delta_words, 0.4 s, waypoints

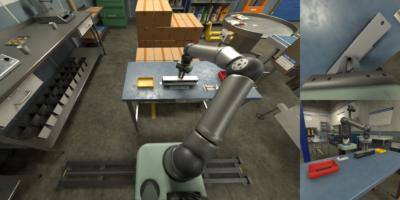R 252 556 629, 0 100 0, 71 0 -70, 16. Base. Camera 632, 0 81 58, 100 0 0

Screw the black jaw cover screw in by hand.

R left 1 up 1 ccw 3 close 16 B500499500
